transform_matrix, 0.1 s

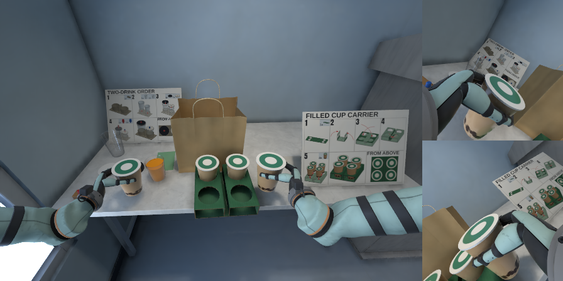R 609 -155 164, 68 69 -23, 71 -70 0, 72, tips 12 -6 105, 17 80 107, 3 78 106. L 587 326 138, 71 -67 -22, -69 -73 -1, 72, tips 12 5 105, 17 -81 106, 3 -79 106. Base. Head 4 22. Camera 204 8 547, 82 6 -57, 7 -100 -1
right matrix: 0.160 0.711 0.685 0.609 0.164 -0.703 0.692 -0.155 0.973 0.002 -0.229 0.164; gripper: 0.072; thumb: 0.012 -0.006 0.105; index: 0.017 0.080 0.107; middle: 0.003 0.078 0.106
left matrix: 0.157 -0.688 0.708 0.587 -0.158 -0.726 -0.670 0.326 0.975 -0.007 -0.223 0.138; gripper: 0.072; thumb: 0.012 0.005 0.105; index: 0.017 -0.081 0.106; middle: 0.003 -0.079 0.106
base: 0.000 0.000 0.000
head: 0.070 0.384

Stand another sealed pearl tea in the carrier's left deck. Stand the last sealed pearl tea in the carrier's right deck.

right matrix: 0.150 0.723 0.674 0.604 0.159 -0.691 0.706 -0.132 0.976 0.001 -0.218 0.161; gripper: 0.057; thumb: 0.016 0.032 0.105; index: 0.017 0.057 0.108; middle: 0.004 0.059 0.103
left matrix: 0.161 -0.675 0.720 0.581 -0.155 -0.738 -0.657 0.272 0.975 -0.005 -0.223 0.147; gripper: 0.058; thumb: 0.016 -0.032 0.105; index: 0.017 -0.056 0.107; middle: 0.003 -0.065 0.104
head: 0.067 0.384
